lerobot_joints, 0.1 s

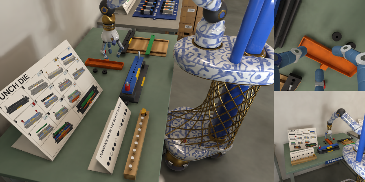R joints -35 46 -31 92 29 50 -6, 556 127 927, 0 0 -100, 100 0 0, 52, tips 0 -34 147, 30 17 146, -29 17 147. Torso joints 592. Base. Camera 227 1063 1530, 15 -73 -66, -98 -20 0
{"j1.pos": -35.5, "j2.pos": 46.4, "j3.pos": -30.8, "j4.pos": 91.6, "j5.pos": 29.0, "j6.pos": 50.1, "j7.pos": -6.1, "grip.pos": 37, "thumb_x.pos": 0.0, "thumb_y.pos": -33.9, "thumb_z.pos": 146.5, "index_x.pos": 29.7, "index_y.pos": 17.2, "index_z.pos": 146.5, "middle_x.pos": -29.2, "middle_y.pos": 17.0, "middle_z.pos": 146.8, "t1.pos": 592.1, "forward.pos": 0.0, "left.pos": 0.0, "turn_left.pos": 0.0}

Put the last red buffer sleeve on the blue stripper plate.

{"j1.pos": -28.9, "j2.pos": 49.7, "j3.pos": -30.5, "j4.pos": 86.7, "j5.pos": 29.6, "j6.pos": 51.4, "j7.pos": -11.0, "grip.pos": 37, "thumb_x.pos": 0.0, "thumb_y.pos": -34.0, "thumb_z.pos": 146.5, "index_x.pos": 30.4, "index_y.pos": 17.6, "index_z.pos": 146.5, "middle_x.pos": -29.5, "middle_y.pos": 17.3, "middle_z.pos": 146.8, "t1.pos": 593.1, "forward.pos": 0.0, "left.pos": 0.0, "turn_left.pos": 0.0}
